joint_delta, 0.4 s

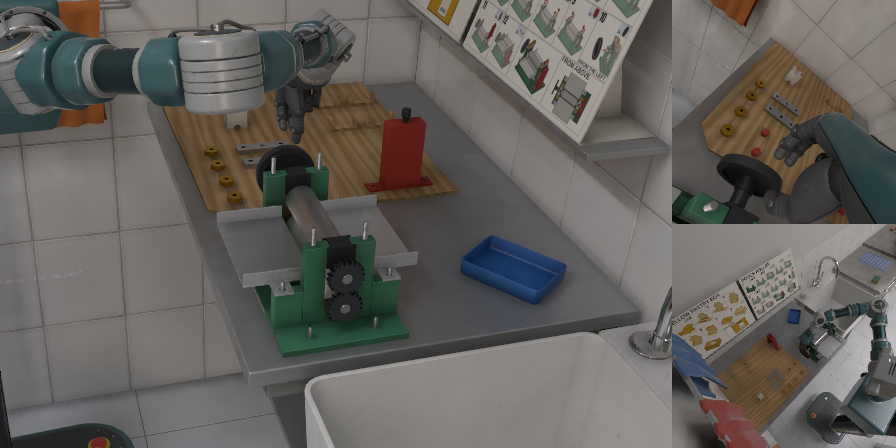R joints 115 53 -118 108 130 -51 -50, 471 -97 1053, 0 1 -100, 4 100 1, 35, tips 15 22 125, 23 72 126, 6 72 126, -10 40 66, -22 39 59. Torso joints 723. Base. Camera -12 -1479 1739, 33 79 -51, 93 -35 6

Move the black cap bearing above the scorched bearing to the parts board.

R466563477500483492429501t500499500i500500500m500500500r500500500l500500500 B500500500
